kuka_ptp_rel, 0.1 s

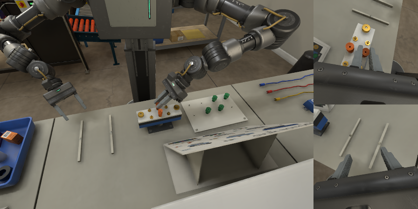R joints 29 66 -49 127 -35 -22 -106, 469 -250 915, 53 55 -65, 71 -71 -1, 72. L joints 80 50 -104 127 -26 -17 -99, 454 108 944, 26 -69 -68, -93 -36 0, 16. Torso joints 764. Camera 867 92 1429, -64 2 -76, 2 100 0

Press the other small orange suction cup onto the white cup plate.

R: PTP_REL {A1 -0.05, A2 0.06, A3 0.01, A4 0.09, A5 0.06, A6 -0.03, A7 -0.01}
L: PTP_REL {A1 0.13, A2 0.04, A3 0.07, A4 0.19, A5 -0.14, A6 -0.06, A7 0.19}
L: GRIP(0.3)
